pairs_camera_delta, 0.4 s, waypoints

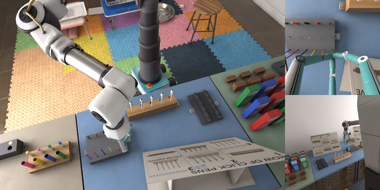R -75 185 699, 5 53 84, 97 17 -16, 0, tips 0 -6 199, 6 3 199, -6 4 199. Camera 1556, -4 -54 -84

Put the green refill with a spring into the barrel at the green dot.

position x=-7 y=-35 z=-41 rotation rx=-0.1 ry=+0.0 rz=+0.0 grip=-1 thumb thumb_x=+0 thumb_y=+2 thumb_z=-1 index index_x=-3 index_y=-2 index_z=-1 middle middle_x=+3 middle_y=-2 middle_z=-1
